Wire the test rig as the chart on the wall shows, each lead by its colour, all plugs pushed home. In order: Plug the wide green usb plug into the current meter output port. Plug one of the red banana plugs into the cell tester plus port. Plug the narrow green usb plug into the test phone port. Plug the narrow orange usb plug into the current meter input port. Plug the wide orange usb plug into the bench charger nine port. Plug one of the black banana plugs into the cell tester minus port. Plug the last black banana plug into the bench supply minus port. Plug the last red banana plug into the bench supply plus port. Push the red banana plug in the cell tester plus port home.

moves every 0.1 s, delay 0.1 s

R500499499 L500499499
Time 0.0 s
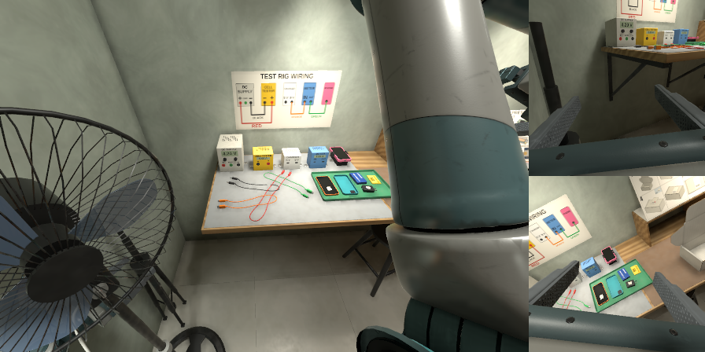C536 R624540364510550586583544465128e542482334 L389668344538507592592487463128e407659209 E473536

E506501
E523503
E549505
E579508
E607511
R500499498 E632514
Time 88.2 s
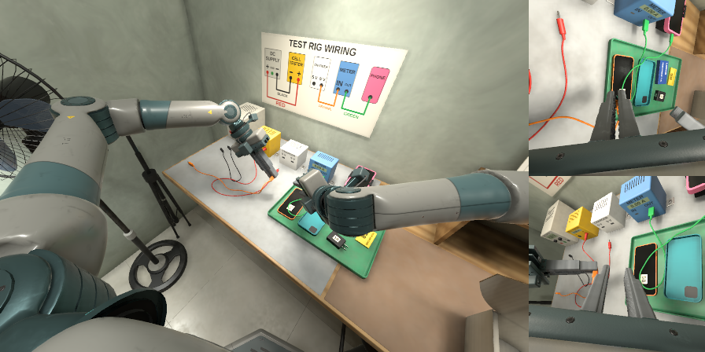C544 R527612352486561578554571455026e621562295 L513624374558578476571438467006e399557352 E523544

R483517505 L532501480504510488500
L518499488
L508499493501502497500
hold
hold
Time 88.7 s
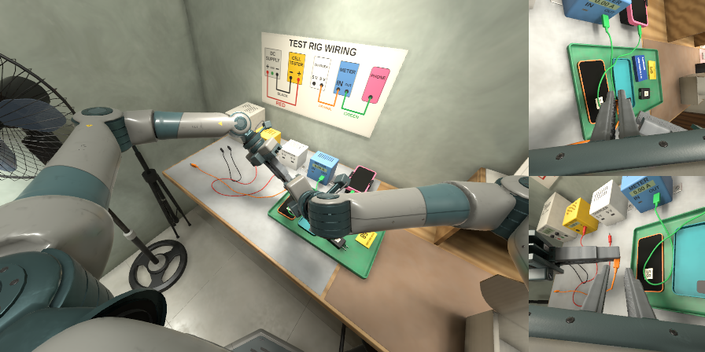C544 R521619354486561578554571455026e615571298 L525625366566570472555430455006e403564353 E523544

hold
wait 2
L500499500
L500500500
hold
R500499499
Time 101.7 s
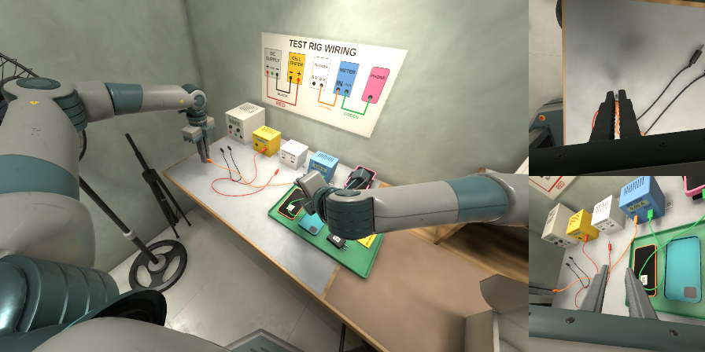C544 R529611351488560579554571455029e621562295 L444631406500600496552503585007e389545346 E523544

L575481462495543477500
L576484461497543476500e509505506
L577487461499543475500
L577490461501542475500
L577492461503541474500
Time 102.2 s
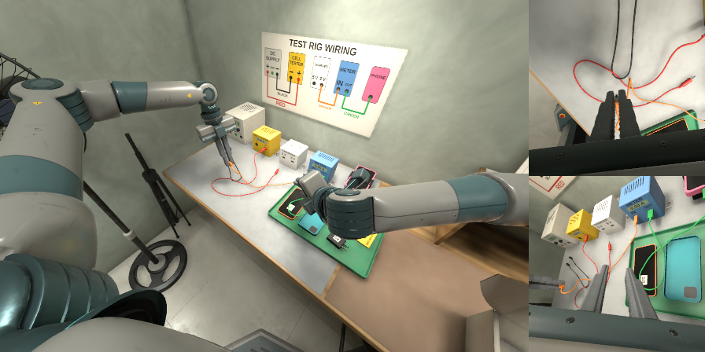C544 R529611351488560579554571455029e621562295 L472625392524596485588485545007e392547347 E523544

L577495461506540472500
L577496461508539471500
L577498461510538470500
R499500499 L577499462512537470500e520527511
R493507502 L576501462513536469500
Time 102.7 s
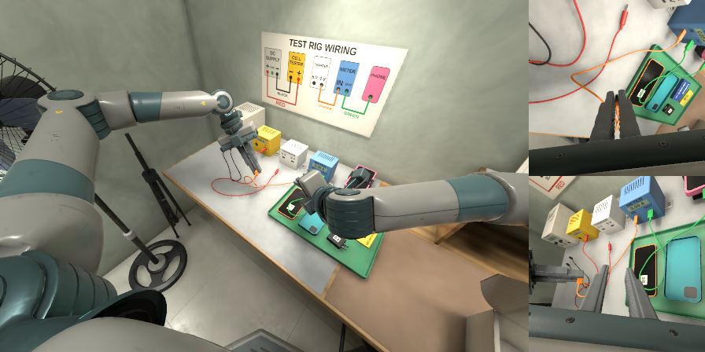C544 R528611351488560579554571455029e621562295 L498624380544587477589454499007e396553350 E523544

R486515505 L573502464514533470500
R480522507 L564502468514528473500
R478523507e478520512 L552502474512521477500
R483517505 L535501482509514484500
hold
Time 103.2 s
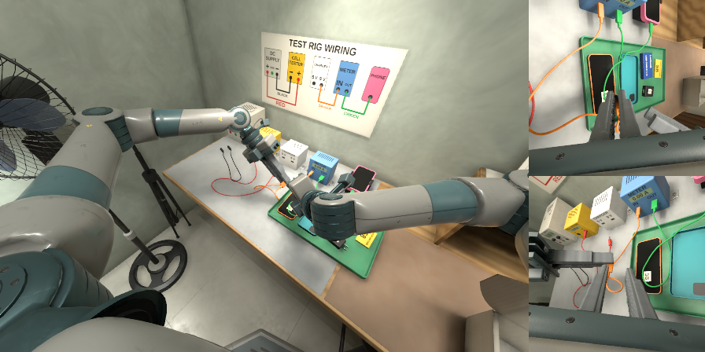C544 R523617354488560579554571455029e615567298 L522625368562573469560431459007e403564353 E523544

hold
hold
hold
hold
hold
hold
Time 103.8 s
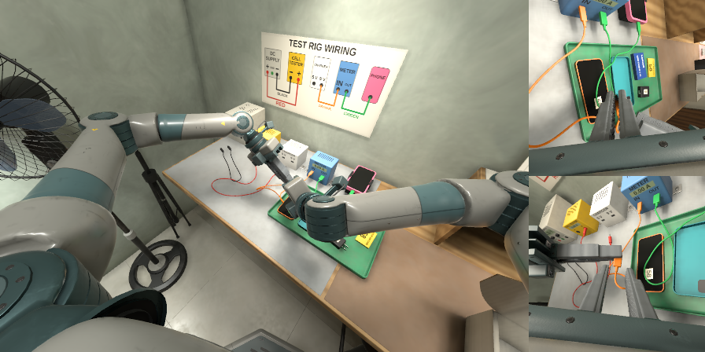C544 R521619354488560579554571455029e613569300 L525625366564570469555430455007e405567354 E523544

hold
L500500499
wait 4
R499504505
R497510511
R496514515
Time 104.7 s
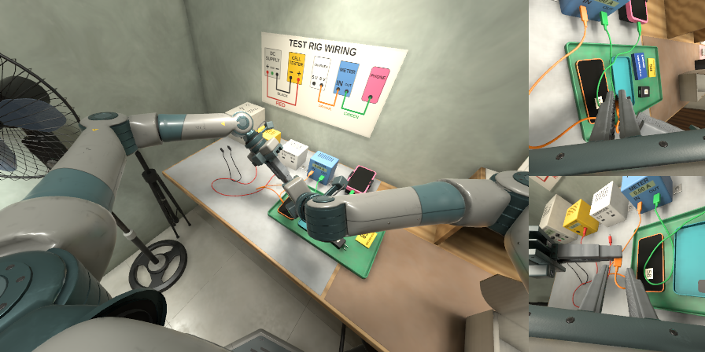C544 R521619355488560579554571455029e613569300 L525625366564570469555430455007e404567354 E523544

R496515516
R497513515e494505502
R498510513e495503502
R499506509e497502501
hold
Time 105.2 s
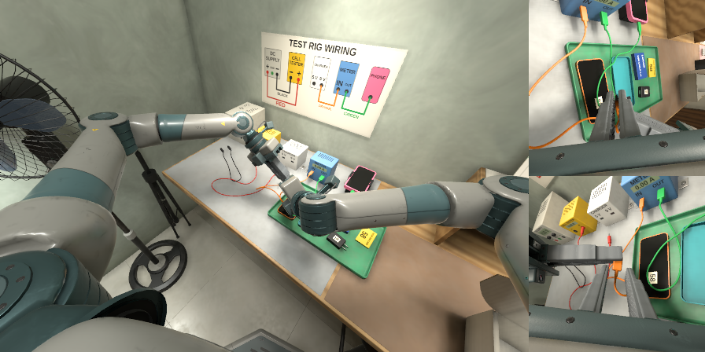C544 R519625361488560579554571455029e611572301 L525625366564570469555430455007e404567354 E523544

hold
R501500500500500500471
R501499499
hold
hold
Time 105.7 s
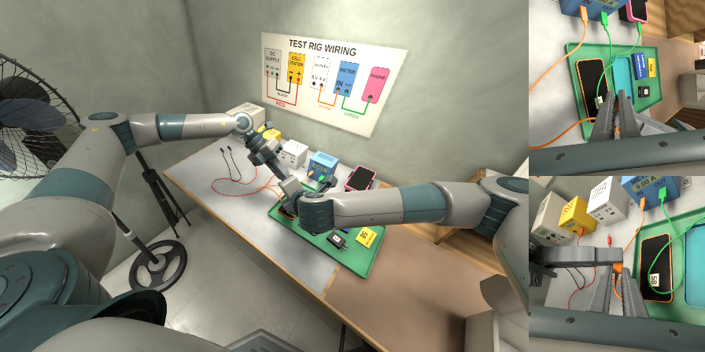C544 R519626362488560579554571455015e611572300 L525625366564570469555429455007e405567354 E523544

hold
hold
L501499498500500500518
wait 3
L496494501
L488486505
